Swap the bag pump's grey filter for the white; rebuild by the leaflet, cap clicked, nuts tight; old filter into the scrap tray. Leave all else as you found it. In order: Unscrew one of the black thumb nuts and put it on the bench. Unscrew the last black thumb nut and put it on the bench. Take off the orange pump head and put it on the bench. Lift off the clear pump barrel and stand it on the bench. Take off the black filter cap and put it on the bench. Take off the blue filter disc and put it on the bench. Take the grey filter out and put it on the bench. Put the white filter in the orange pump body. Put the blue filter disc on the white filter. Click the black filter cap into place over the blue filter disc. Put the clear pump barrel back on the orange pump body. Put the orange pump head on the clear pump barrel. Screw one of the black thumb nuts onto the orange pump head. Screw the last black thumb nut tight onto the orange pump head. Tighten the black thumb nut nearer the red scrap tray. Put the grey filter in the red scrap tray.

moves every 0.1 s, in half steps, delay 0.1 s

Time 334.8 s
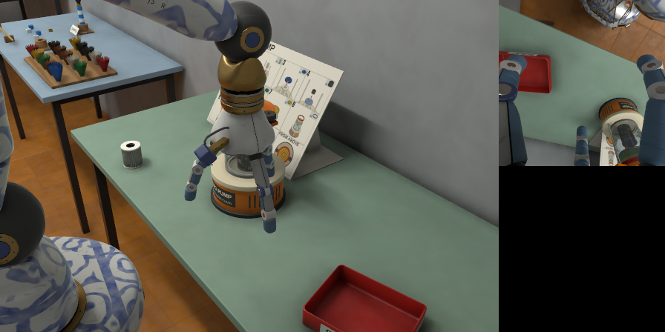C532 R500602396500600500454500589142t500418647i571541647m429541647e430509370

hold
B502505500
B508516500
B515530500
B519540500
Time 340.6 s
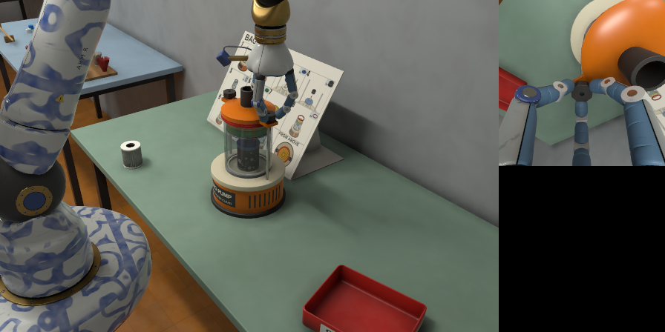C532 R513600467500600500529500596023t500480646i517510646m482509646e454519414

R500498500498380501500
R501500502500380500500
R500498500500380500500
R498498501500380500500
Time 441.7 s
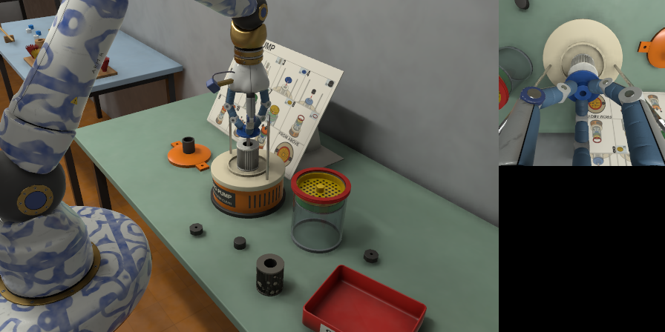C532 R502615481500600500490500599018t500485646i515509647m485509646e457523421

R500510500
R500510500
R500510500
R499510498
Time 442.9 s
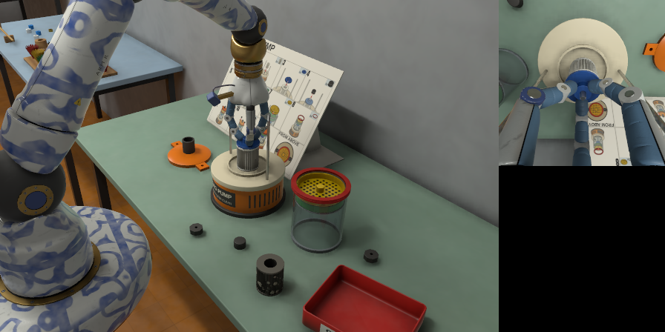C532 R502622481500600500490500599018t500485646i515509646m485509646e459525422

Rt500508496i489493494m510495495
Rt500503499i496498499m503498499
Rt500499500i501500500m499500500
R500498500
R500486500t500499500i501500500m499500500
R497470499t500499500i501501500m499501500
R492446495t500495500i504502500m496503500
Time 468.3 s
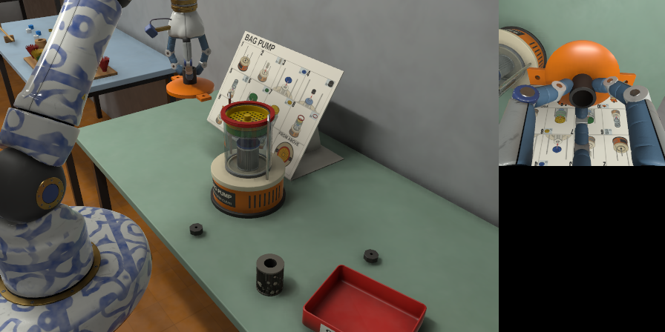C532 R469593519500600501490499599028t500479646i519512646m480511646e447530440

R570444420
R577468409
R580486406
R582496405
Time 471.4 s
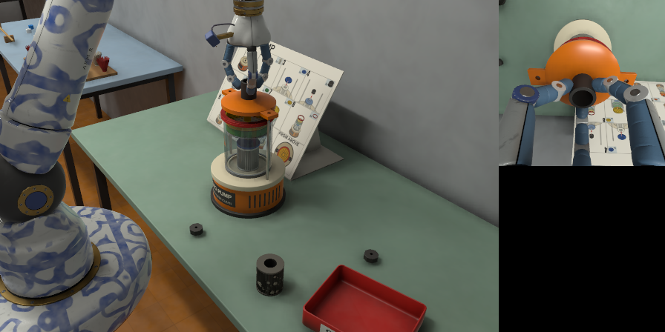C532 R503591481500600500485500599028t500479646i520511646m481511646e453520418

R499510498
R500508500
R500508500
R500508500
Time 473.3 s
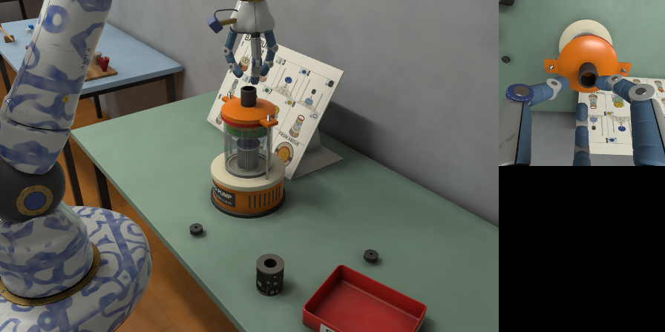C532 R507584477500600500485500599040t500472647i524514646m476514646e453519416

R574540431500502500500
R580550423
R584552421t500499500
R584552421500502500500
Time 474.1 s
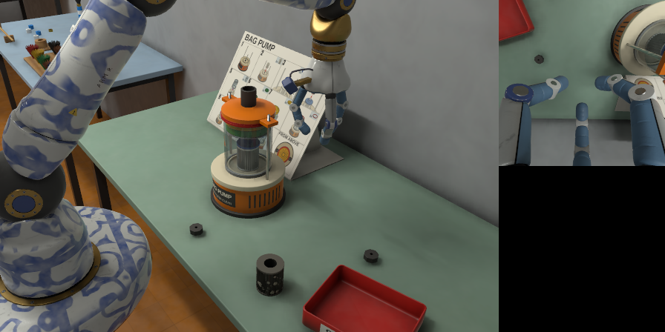C532 R542604446499600500488500599040t500472647i524514646m476514646e471528409

R581560425
R574570429499502498500
R566584437
R554598450499502498500
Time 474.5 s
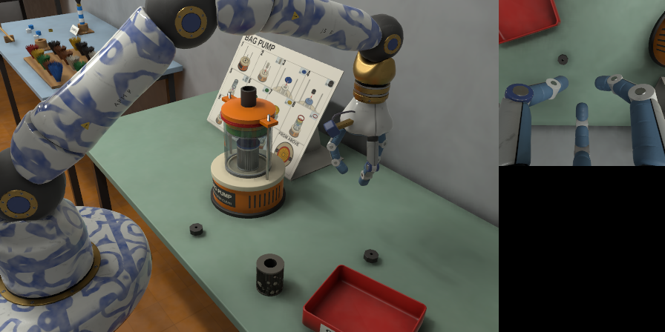C532 R558619431499600500489500599040t500472647i524514646m476514646e484538405

R543608462
R529608474
R514600486
R504572494
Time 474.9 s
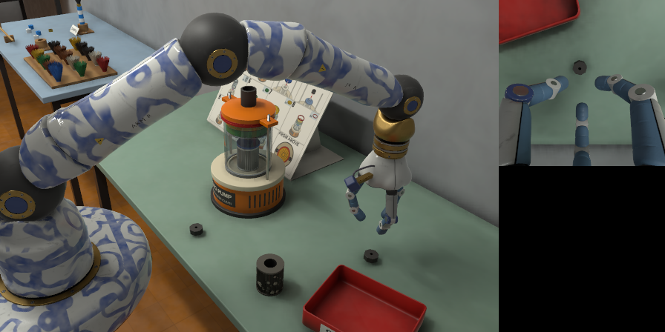C532 R565641425499600500490500599040t500472647i524514646m476514646e492550403

R502546499
R500520500
hold
hold
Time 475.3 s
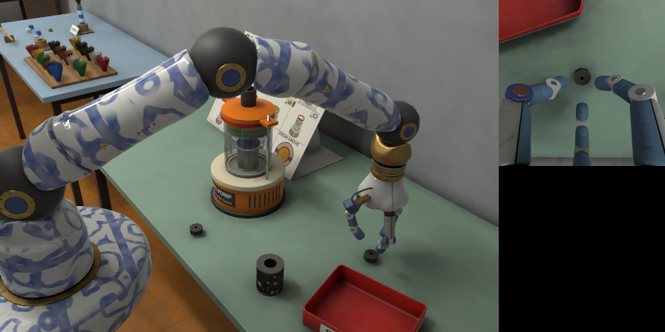C532 R565647425500600500490500599040t500472647i524514646m476514646e494552404

hold
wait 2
R500508500
R500520500
R498536501
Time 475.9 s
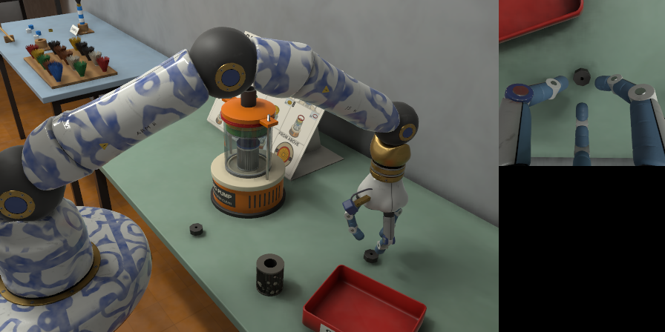C532 R565649425500600500490500599040t500472647i524514646m476514646e494553404

R498546501
R497540499
R499528498t500503500i499499500m502499500
R500514500t500505500i497498500m504498500
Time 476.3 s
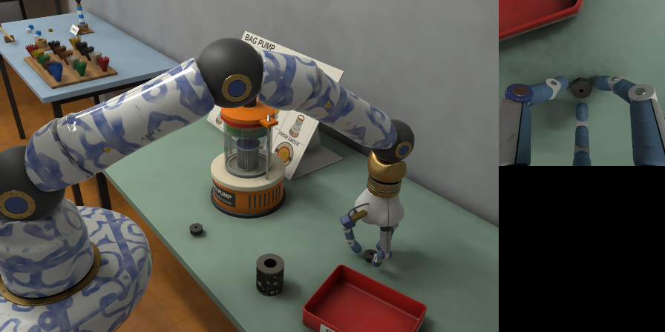C532 R565657425500600500490500599039t500472647i524514646m476514646e496557404

R500506500
Rt500505500i497498500m504498500
Rt500505500i497498500m504498500
R500500500t500505500i497498500m504497500
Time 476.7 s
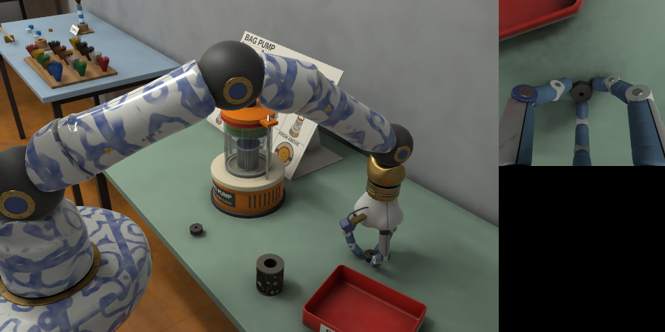C532 R565658425500600500490500599029t500479647i521511646m481512646e496557404

Rt500505500i497498500m504497500
Rt500500499i499500500m500499500
Rt500504498i495498498m505497498
R500498500t500508496i490495495m510494494
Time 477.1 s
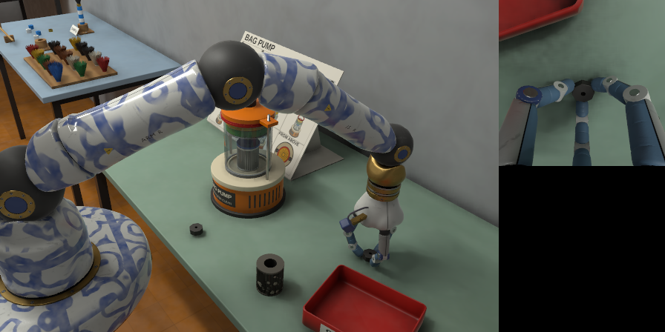C532 R565658425500600500490500599026t500480646i519511646m482510647e496557404

R500486500t500511495i487492493m514492492
R499468503500498500500m513493493
R487444511500486500500t500510496e481464507
R472422523500472500500
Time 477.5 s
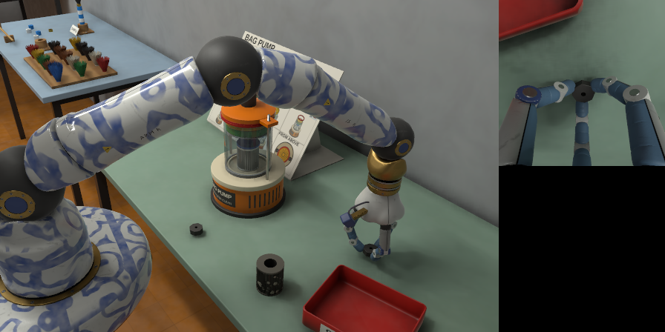C532 R564652426500600500486500599023t500482646i519510646m484510645e494553404

R455412539500452500500
R441412552499436503500
R432414558499428503500
R431412560499426503500
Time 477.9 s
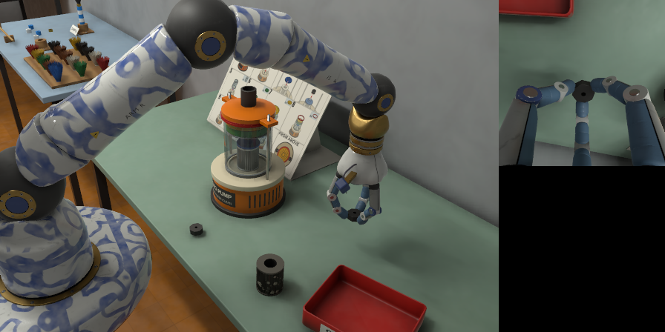C532 R552634435501600500447500585023t500482646i519510646m484510645e484539405

R430412558499426503500
R430412558501426502500
R432412558501426502500
R432412558499426503500
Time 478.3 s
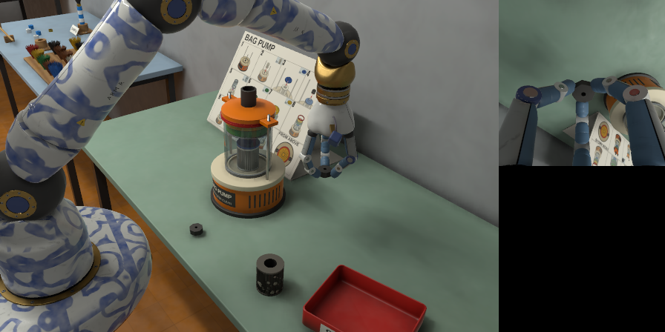C532 R537615447501600500411501545023t500482646i519510646m484510645e473528404

R433414560499426503500
R431412560501426502500
R433414560501428502500
R438418556501432502500
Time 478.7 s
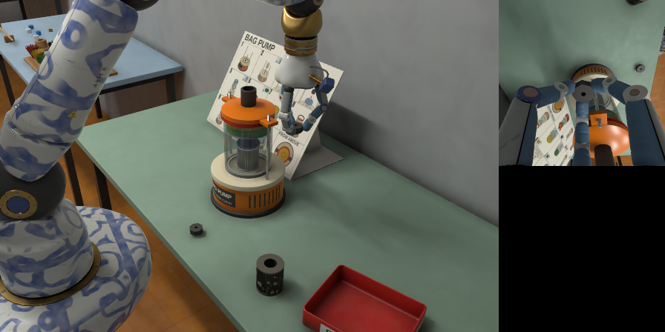C532 R523597459501600500400501494023t500482646i519510646m484510645e464522404

R447434548499442503500
R458454535499456503500
R474484523501474502500
R487506511501486502500t500508497i489494496m510495496
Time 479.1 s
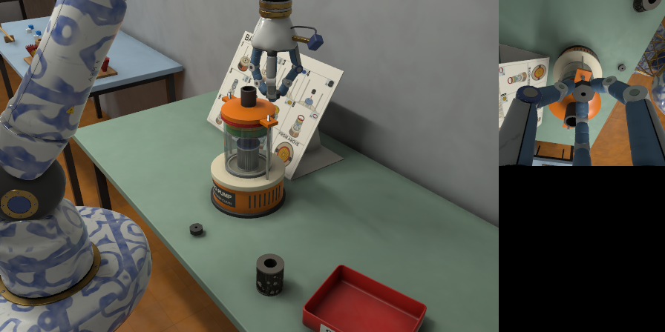C532 R513587467500600500408500461023t500482646i519510646m484510645e460520406

R497512503t500506497i491495496m508496497
hold
hold
hold
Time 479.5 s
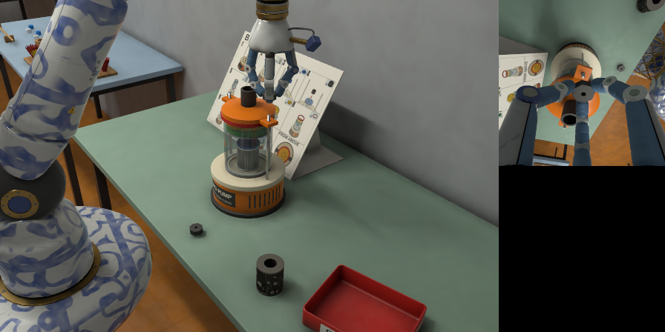C532 R513589467500600500409500459024t500482646i519510646m484510646e461520406

R500502500
R500506500
R500510500
R500512500
R499512498
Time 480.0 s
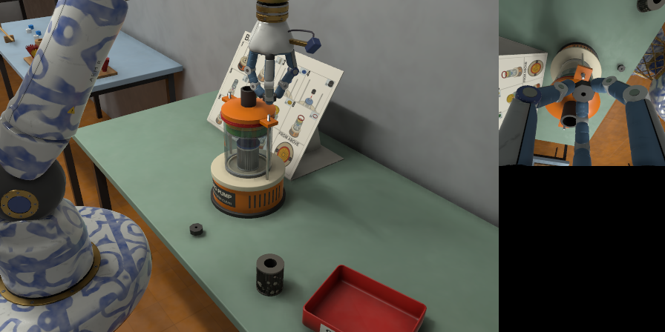C532 R513590467500600500409500459024t500482646i519510646m484510646e461520406

R499510498
R500510500
R498512501
R498512501
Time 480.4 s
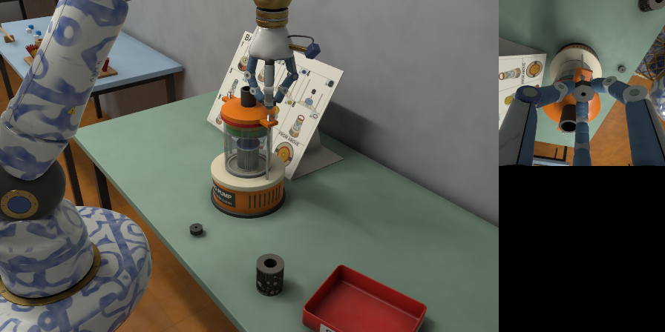C532 R513593467500600500409500459024t500482646i519510646m484510646e461520406

R500510500
R500510500
R500512500
R500512500
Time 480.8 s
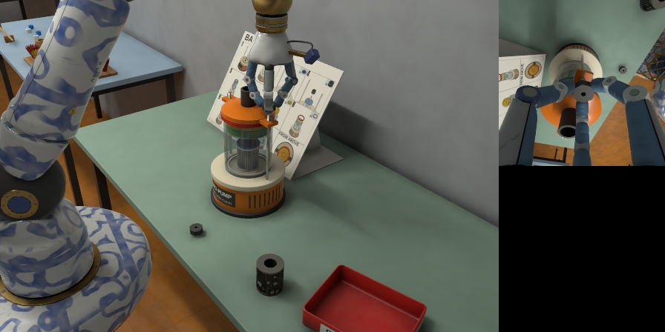C532 R513595467500600500409500459024t500482646i519510646m484510646e462521406

R500510500
R500510500
R499510498
R499512498
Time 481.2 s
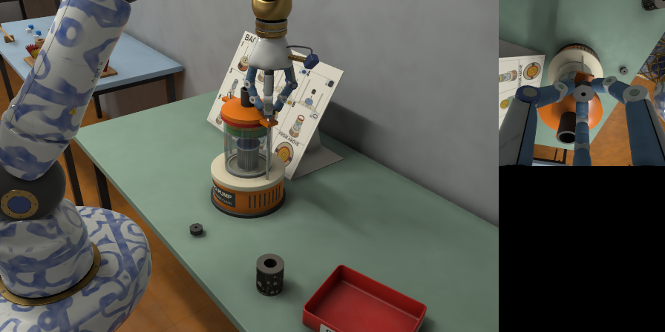C532 R513598467500600500409500459024t500482646i519510646m484510646e462521406

R500510500
R500508500
hold
Rt500507497i490494495m510496495
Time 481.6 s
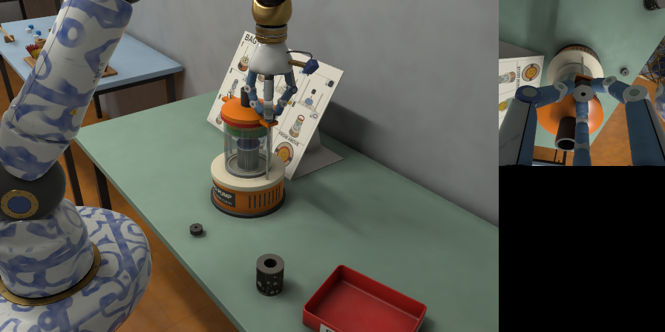C532 R513600467500600500409500459024t500481646i519510646m484510646e462521406

Rt500509497i488494495m511495495
Rt500510496i487493494m513494494
R500500500500526500500m512495494
R502500499500574500500
R501500497500608500500
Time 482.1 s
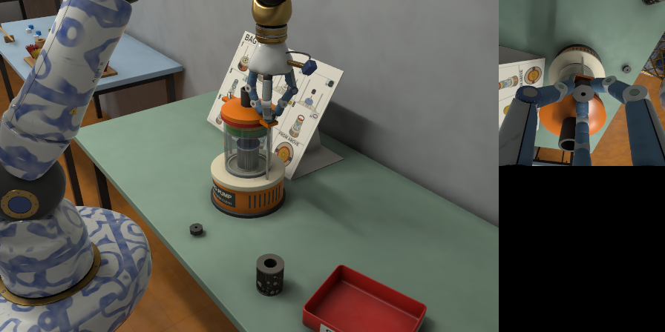C532 R513600467500600500402500482023t500482646i519510646m484510646e462521407

R501500497500620500500t500508497i488494495m510494496
R501500497500622500500t500509496i486493494m511494495
R501500497500622500500
R499500498500620500500m512494494
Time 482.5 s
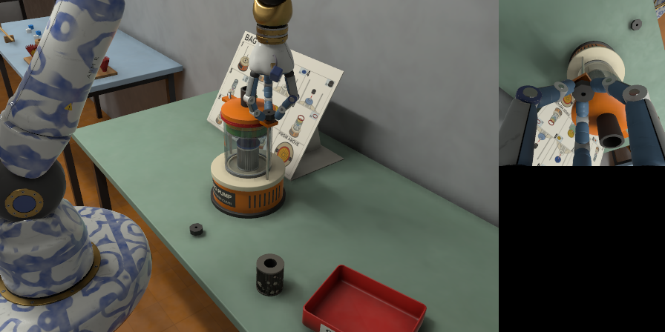C532 R513600467500600500424500564023t500482646i519510646m484510646e459520410

R499500496500620500500
R499500496500622500500
R499500498500622500500
R497500499500622500500
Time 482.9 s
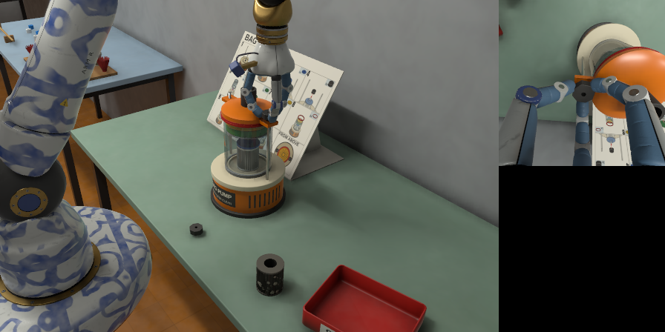C532 R513600466500600500501500600023t500482646i519510646m484510646e456519412

R497500499500622500500
R497500499500622500500
R498500501500622500500
R498500501500620500500
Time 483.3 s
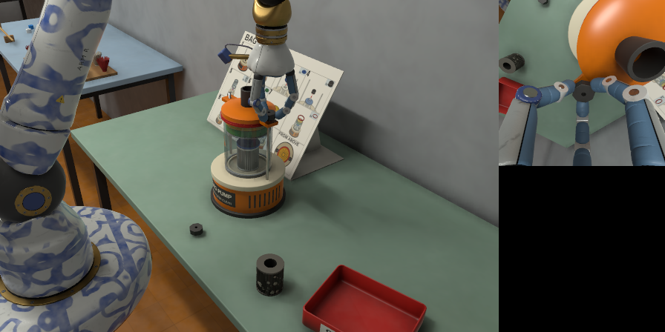C532 R513600466499600500578501562023t500482646i519510646m484510646e453519415

R498500501501622497500
R498500501501622497500
R499498503502620499500
R501500502500620500500i486494493m511493494
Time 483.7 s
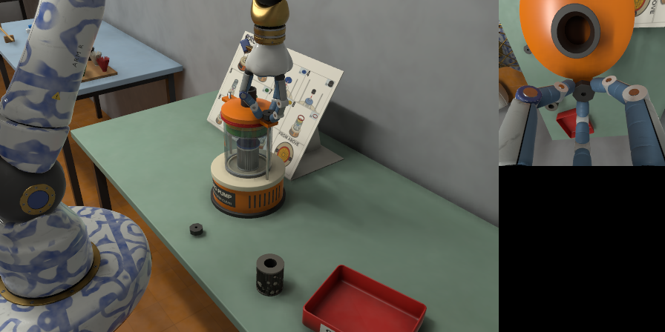C532 R512600466500600500598500479023t500482646i519510646m484510646e451519417

R501500502500622500500
R501498502502622499500
R503498501502622499500
R503498501500620500500
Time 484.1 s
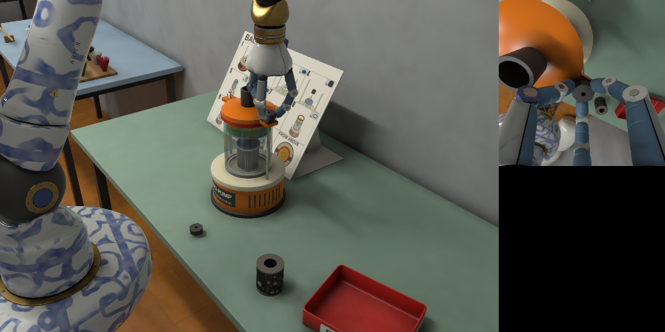C532 R512600467500600501545501411023t500482646i518510646m484510646e449519420

R503498501499620498500
R502498499499622498500
R502498499502622499500
R504498499502598499500t500505498i493496497m506497497
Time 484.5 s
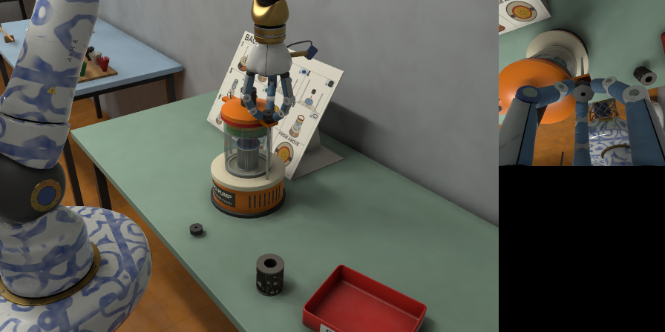C532 R513600467500600500460500408023t500482646i518510646m483510646e447520423

R502496495499556498500t500499500i499500500m500499500
R500496496497494499500i501500500m499500500
R500496496498430501500t500499500i502501500m499501500
R501498497500392500500t500499500i502501500m499502500
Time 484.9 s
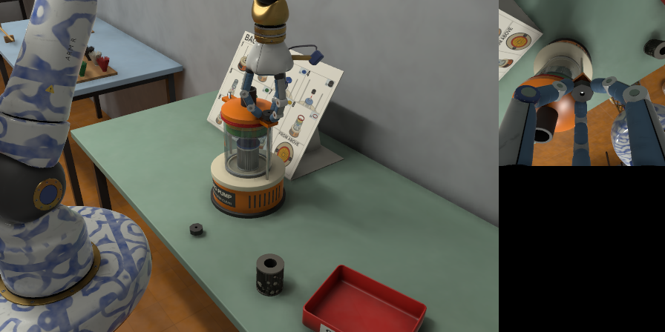C532 R513600467500600500458500409027t500479647i519511646m480509647e447520423

R501500497500378500500t500498500i503502500
R500500500498376501500t500498499i501501500m499502499
R498500501498378501500t500498499
R500500500499378503500t500499499
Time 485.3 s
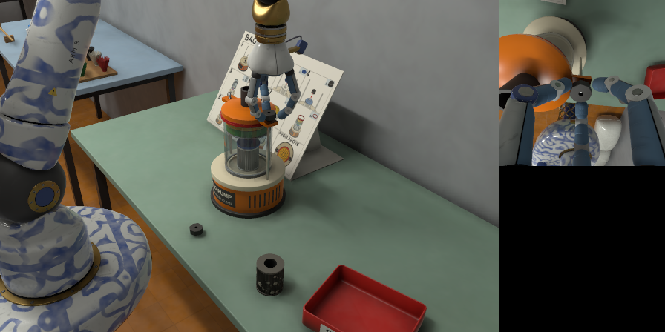C532 R513600467501600500544500410032t500477646i521512646m480512646e449519420

R500498500499376503500t500498500m499501500
R500500500500376500500i501500501m499501501
R498500501500378500500t500499501
R497500499500378500500m499500501
